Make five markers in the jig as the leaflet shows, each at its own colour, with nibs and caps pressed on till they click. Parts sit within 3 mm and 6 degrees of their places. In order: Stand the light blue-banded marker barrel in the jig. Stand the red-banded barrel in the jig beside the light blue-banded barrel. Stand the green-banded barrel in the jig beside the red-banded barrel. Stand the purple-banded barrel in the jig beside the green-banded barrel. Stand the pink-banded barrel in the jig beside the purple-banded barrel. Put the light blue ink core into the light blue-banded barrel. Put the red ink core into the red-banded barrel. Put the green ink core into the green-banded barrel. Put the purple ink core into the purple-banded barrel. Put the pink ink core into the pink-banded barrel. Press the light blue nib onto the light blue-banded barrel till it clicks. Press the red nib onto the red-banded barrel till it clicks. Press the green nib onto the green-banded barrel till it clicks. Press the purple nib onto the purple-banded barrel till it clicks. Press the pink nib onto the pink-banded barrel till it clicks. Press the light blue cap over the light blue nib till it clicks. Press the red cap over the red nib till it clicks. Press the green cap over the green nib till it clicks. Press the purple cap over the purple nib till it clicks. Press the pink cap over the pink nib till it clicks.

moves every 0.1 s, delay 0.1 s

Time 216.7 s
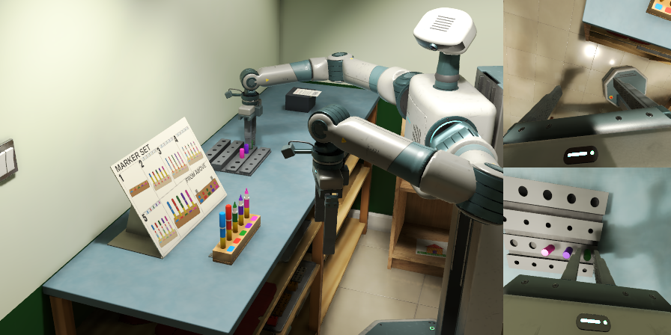C525 R496752836500600500536500593029e581674840 L539690566500600500496500600128e609639521

hold
hold
hold
R501497499
R501491499
R501481498
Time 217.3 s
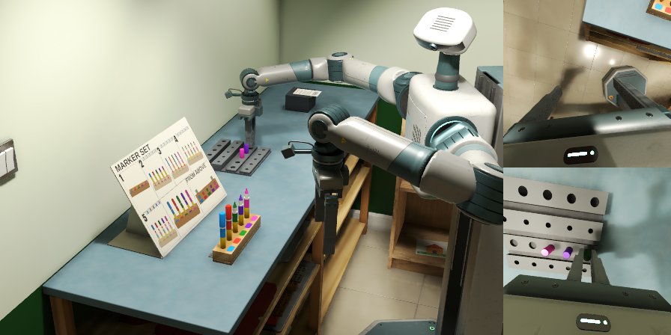C525 R496752835500600500536500593016e581674840 L539690566500600500496500600128e609639521

R500467492
R500456482
R499454466
R498459452
R497468441
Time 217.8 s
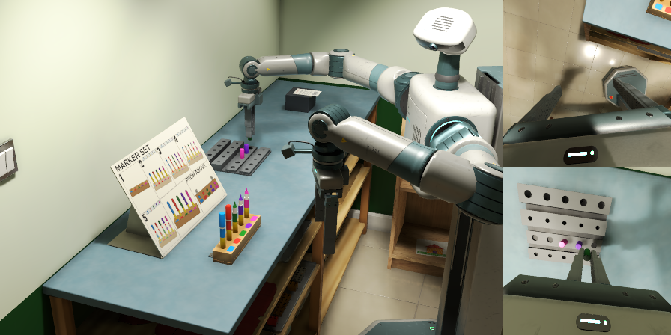C525 R496737828500600500536500593016e581671841 L539690566500600500496500600128e609639521

R496477435
R496482433e476495488
R496486432
R497488432
R497490431
